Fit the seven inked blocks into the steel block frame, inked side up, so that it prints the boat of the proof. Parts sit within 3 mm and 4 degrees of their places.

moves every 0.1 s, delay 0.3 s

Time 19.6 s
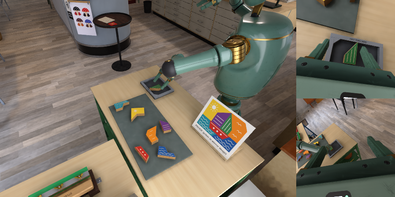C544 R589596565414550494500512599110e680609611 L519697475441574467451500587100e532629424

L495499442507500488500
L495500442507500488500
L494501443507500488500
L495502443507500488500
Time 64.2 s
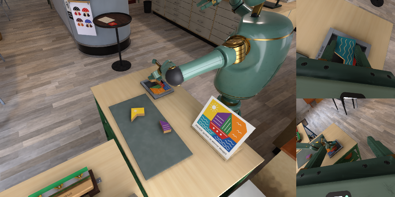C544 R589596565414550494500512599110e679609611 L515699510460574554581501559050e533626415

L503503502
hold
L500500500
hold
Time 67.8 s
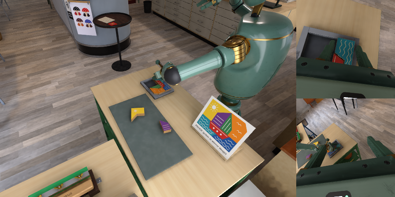C544 R589596565414550494500512599110e680609611 L520703515467574558587500550056e533628418

L483495452502483501500
L481496447501481502500
L481496446501480502500
L481497446502480502500
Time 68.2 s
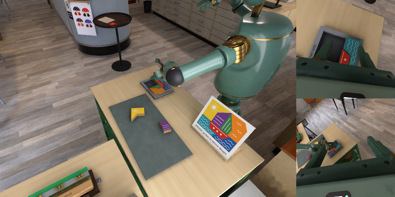C544 R589596565414550494500512599110e680609611 L515697503457573553578499563067e536625406

L481499446501480502500
L480500446501480502500
L480501446501480503500
L481502446501480503500
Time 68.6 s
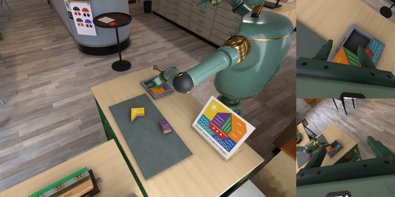C544 R589596565414550494500512599110e680609611 L507695479441571540556499583067e543621392

L481503446500479502500
L481505446500479502500
L482506448500481503500
L483506452500483503500
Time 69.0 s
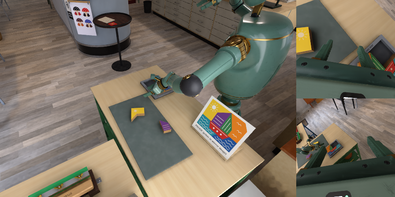C544 R589596565414550494500512599110e680609611 L497696456430568521528499596067e549617385

L487505463500486501500
L492503476500491501500
L497501489499495501500
L499500497
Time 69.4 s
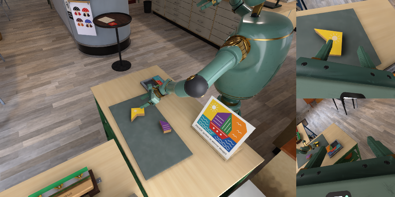C544 R589596565414550494500512599110e680609611 L489699434424565501501500600067e551616382

L500500500
hold
L500501501
L497506501
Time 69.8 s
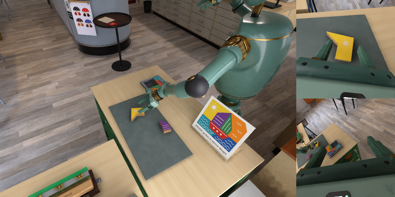C544 R589596565414550494500512599110e680609611 L488699430424565496495500600067e551616382

L494512501
L494514501
L497514501
L499511500500501500500
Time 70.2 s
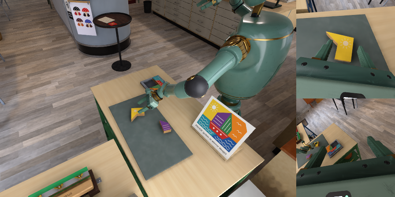C544 R589596565414550494500512599110e680609611 L487701430424565496495500600067e550618384

L500507500e496500504
hold
hold
hold
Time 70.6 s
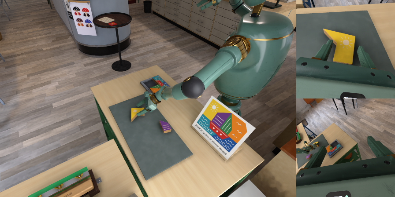C544 R589596565414550494500512599110e679609611 L485707431424565497496500600067e548620386

L501499500500500500476
hold
L500500500
hold
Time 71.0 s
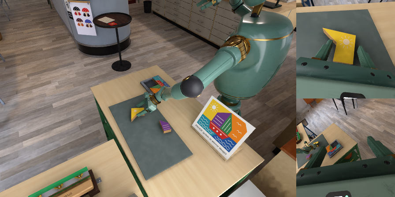C544 R589596565414550494500512599110e679609611 L485707431424565497496500600067e548619386

hold
L500500500500500500493
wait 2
L500492500
L501483500
L502475504500499500500
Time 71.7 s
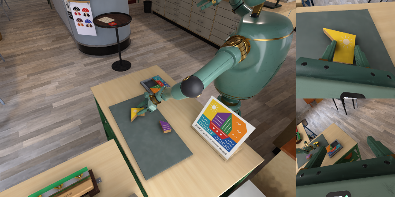C544 R589596565414550494500512599110e679609611 L485707431424565497496500600049e548619386

L504473511500498500500
L506480526500496500500
L509490539500493500500
L511496549500491500500
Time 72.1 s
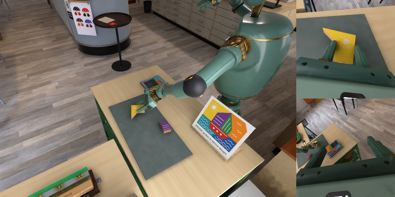C544 R589596565414550494500512599110e679609611 L487697434424565495494500600049e550616383

L513497555500491500500
L514498557499490500500
L514499557499490500500
L514501557500490500500
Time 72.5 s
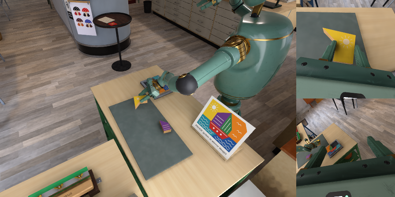C544 R589596565414550494500512599110e679609611 L492695456425565485481500598049e541624397

L514502556500490500500e488521562
L514503556500491501500e494518564
L514504556500491501500e500517564
L514505553500491500500
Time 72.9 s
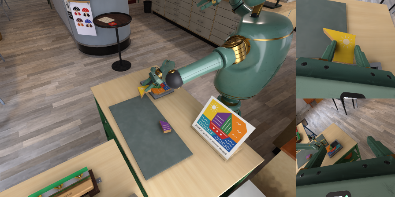C544 R589596565414550494500512599110e679609611 L497696477428565475467501595049e534634423

L513506549501492500500
L510505537501494500500
L507503523500496500500
L503503511
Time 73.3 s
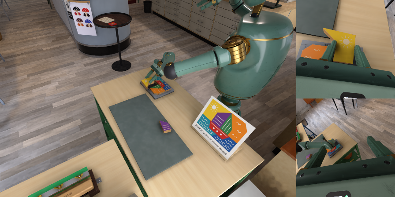C544 R589596565414550494500512599110e679609611 L503698500432565465454501589049e536641450

L501503503
L500502499
hold
hold
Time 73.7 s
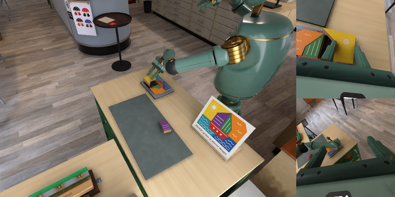C544 R589596565414550494500512599110e679609611 L505700507434565463451501587049e539643458

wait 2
L500500500
L499501499
L497502499
L497503499501500501500
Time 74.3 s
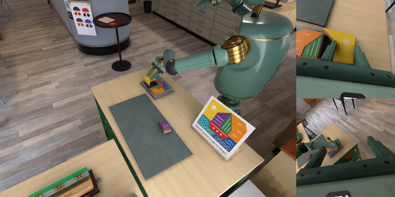C544 R589596565414550494500512599110e679609611 L505700507434565463451501587049e539643458

L499503499
L501503499500500500500
L501503500
L502504500
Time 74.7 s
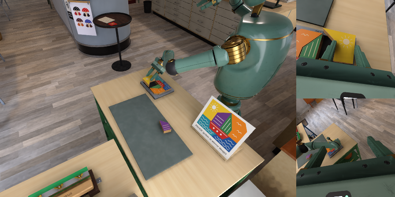C544 R589596565414550494500512599110e679609611 L504702506433565463451500587049e539643457

L502504499
L502504499
L501505500
L501505500
